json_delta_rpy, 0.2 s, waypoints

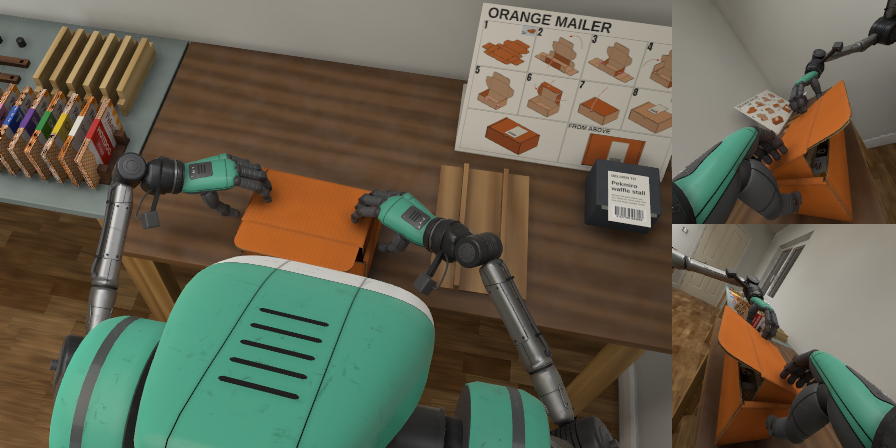R 496 -11 858, 17 48 -86, 46 74 50, 55, tips 15 12 124, 21 82 125, 4 81 125, -13 82 122, -27 85 109. L 511 219 856, 11 -49 -87, -37 79 -49, 55, tips 15 -12 124, 21 -83 125, 3 -82 125, -13 -82 122, -27 -84 109. Base. Camera -117 -74 1890, 51 11 -85, 20 -98 -1

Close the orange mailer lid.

{"right": {"position": {"x": -3.8, "y": -3.6, "z": -9.0}, "rotation": {"roll": -3.4, "pitch": 1.8, "yaw": 0.5}, "grip": 0.65, "thumb": {"thumb_x": 0.0, "thumb_y": -5.5, "thumb_z": 0.0}, "index": {"index_x": 0.0, "index_y": 4.5, "index_z": 0.0}, "middle": {"middle_x": 0.0, "middle_y": 5.5, "middle_z": 0.0}, "ring": {"ring_x": 0.0, "ring_y": 5.5, "ring_z": 0.0}, "little": {"little_x": 0.0, "little_y": 3.5, "little_z": 0.0}}, "left": {"position": {"x": -3.8, "y": 3.8, "z": -9.6}, "rotation": {"roll": 3.7, "pitch": 1.4, "yaw": -0.5}, "grip": 0.65, "thumb": {"thumb_x": 0.0, "thumb_y": 5.6, "thumb_z": 1.1}, "index": {"index_x": -1.1, "index_y": -3.6, "index_z": 1.1}, "middle": {"middle_x": 1.0, "middle_y": -6.0, "middle_z": 0.0}, "ring": {"ring_x": 0.0, "ring_y": -5.5, "ring_z": 0.0}, "little": {"little_x": 0.5, "little_y": -3.0, "little_z": 0.0}}, "base": {"forward": 0.0, "left": -0.2, "turn_left": 0.0}}
